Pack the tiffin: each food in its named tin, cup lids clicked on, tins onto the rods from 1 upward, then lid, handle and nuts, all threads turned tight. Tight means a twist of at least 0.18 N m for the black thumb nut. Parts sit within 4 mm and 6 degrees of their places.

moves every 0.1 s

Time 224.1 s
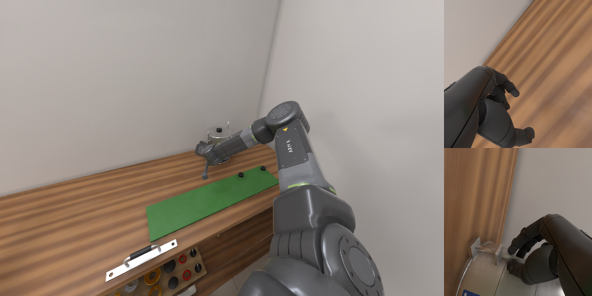C533 R486620418534556576409500541006t515536625i524556626m506557625r490540566l479539560e549542349 L340615289500600500515500401035t515488624i515419625m506457574r490460566l479461560e382568199 E451531

R500499495t500505500i500494500m500495500
R499499492500499500500t500500499i500499500m500495500
R499499489t501508497i498495498m500496497r500500499l500500499
R499499486500499500500t502516494i498493496m500491494r500500497l500500497
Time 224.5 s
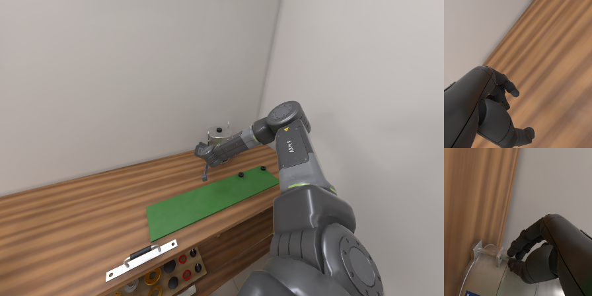C533 R485620415533556576408500540000t515541623i523552625m506555626r490540566l479539559e550542348 L340615289500600500515500401035t515488624i515419625m506457574r490460566l479461560e382568199 E451531

R500498483500498500500t502521491i498490495m499488492l501500497
R499498480500497500500t502515494i498493497m499491495r500500497
R497498479500497500500t502514494i498492497r500500497l501501498
R497499479500498500500t500494503i500501501m500502502r500500503l500500503
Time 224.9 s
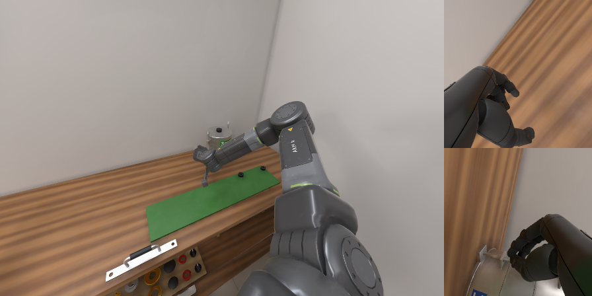C533 R484620407530556577407500536000t515545622i524552625m506551623r490540562l479540556e552542348 L340615289500600500515500401035t515488624i515419625m506457574r490460566l479461560e382568199 E451531

R497499477500498500500t500497503i500498501m500499502
R496498474i500499500m500501501
R496498473t500506498i499495498m500497499r500500499l500500499
R494498473t502516493i498491496m500492496r500500497l500500497
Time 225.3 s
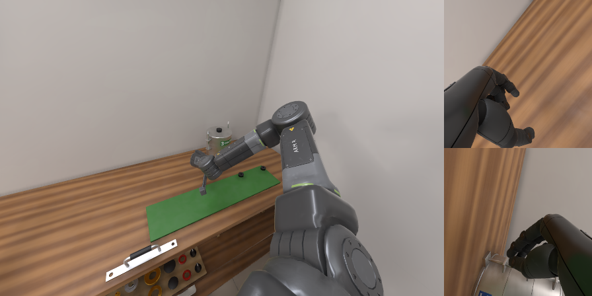C533 R483620397529556578406500535000t515543624i524551625m506551625r490540565l479539559e553541348 L340615289500600500515500401035t515488624i515419625m506457574r490460566l479461560e382568199 E451531

R492499475t501508497i499495498m500496498l501500497
R489499477t500502500i499498500m500498500r500500497l501501497
R484499479r500500497
R481499481500501500500t500503499i499497499r500501498l500501498e469491502
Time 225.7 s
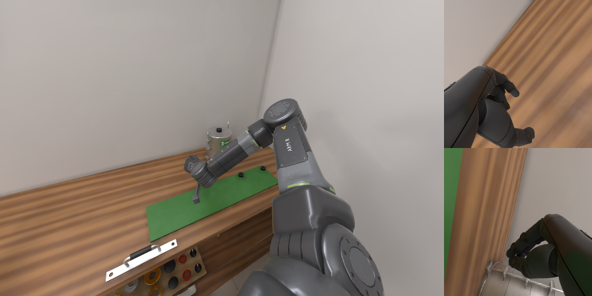C533 R477620387529556578406500535000t515542625i524551626m506551625r490540561l479540555e547540349 L340615289500600500515500401035t515488624i515419625m506457574r490460566l479461560e382568199 E451531

R479499485500502500500t500503499i499498499e465491501
R477498488r500501501l500500501
R476499490500502499500t500504499r500500501
R476498491500502500500i500497499
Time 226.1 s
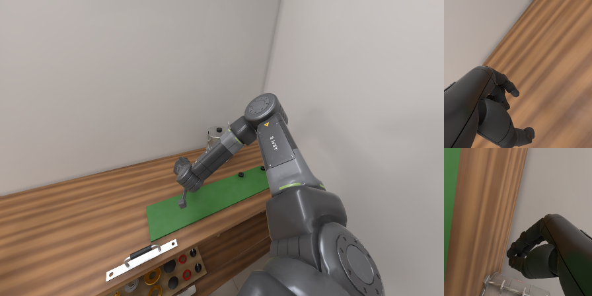C533 R467620382531556577407500538000t515542625i523551626m506551625r490541562l479540555e533538349 L340615289500600500515500401035t515488624i515419625m506457574r490460566l479461560e382568199 E451531

R478499491500502500500
R480499492500502500500
R481499493500502500500i499498499
R482498493500502500500
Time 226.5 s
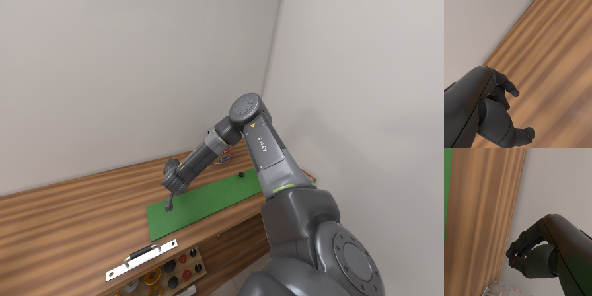C533 R458620379534556576409501541000t515543625i524551625m506551625r490541562l479540556e522538348 L340615289500600500515500401035t515488624i515419625m506457574r490460566l479461560e382568199 E451531

R485499494
R488499495500501501500
R491499496
R493498497500501500500
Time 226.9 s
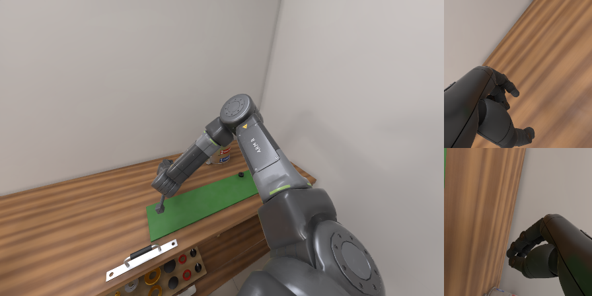C533 R453620378535556575409500542000t515543625i524551625m506551625r490541562l479540556e516538347 L340615289500600500515500401035t515488624i515419625m506457574r490460566l479461560e382568199 E451531

R496498498
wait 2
Rm499499499
hold
R501499500
Rt501503498i499497499
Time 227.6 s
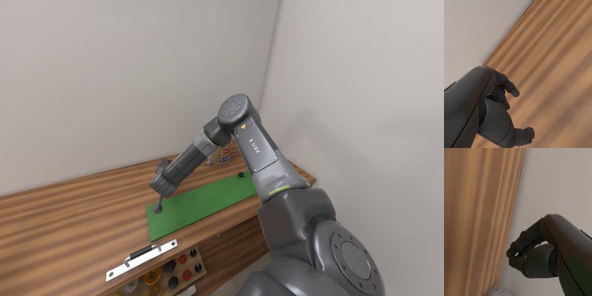C533 R452620377535556575409500543000t515543624i524551625m505551625r490541562l479540556e514538346 L340615289500600500515500401035t515488624i515419625m506457574r490460566l479461560e382568199 E451531

R502500501r500500499
Rl500500499
Rm501498499
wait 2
Rt500502499i500501500
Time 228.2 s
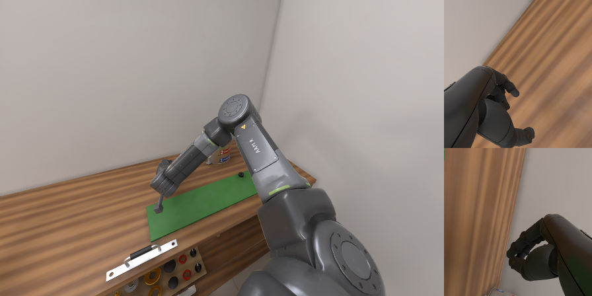C533 R452620378535556575409500543000t515542624i524551625m507551625r490541561l479540555e514538347 L340615289500600500515500401035t515488624i515419625m506457574r490460566l479461560e382568199 E451531

Rt500490502i502514503m499493492
Rt500474504i500530504m498487476r500500502l500500501
Rt497455501i494544500m499490461l500500502
Rt500457497i494536497m500501462r500500505
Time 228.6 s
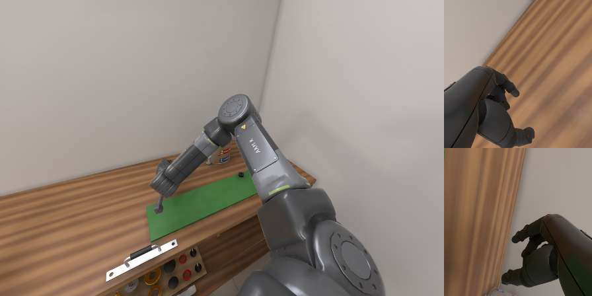C533 R452620378535556575409500543041t514507627i521589628m505538590r490541563l478540556e514538347 L340615289500600500515500401035t515488624i515419625m506457574r490460566l479461560e382568199 E451531

Ri495524495m501504479r500499503l500500502
Ri495511496m501503493r500500502
Rm501502497r500500501l500500502
hold
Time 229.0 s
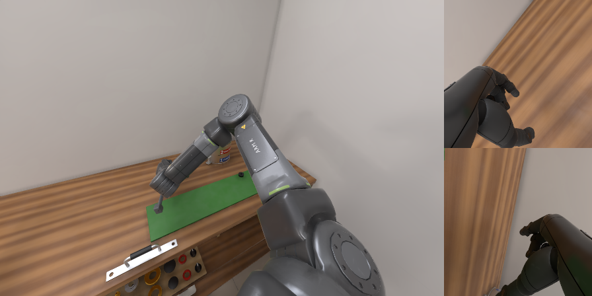C533 R452620378535556575409500543069t515489623i516602625m506543576r490540566l478540558e514538347 L340615289500600500515500401035t515488624i515419625m506457574r490460566l479461560e382568199 E451531

Rt500505501i499498500m500501498l501499502
R507497506501500500500t500511501i500494500
R515496515501501500500t500515501i500490500
R524494525501503500500t500512500i500491499
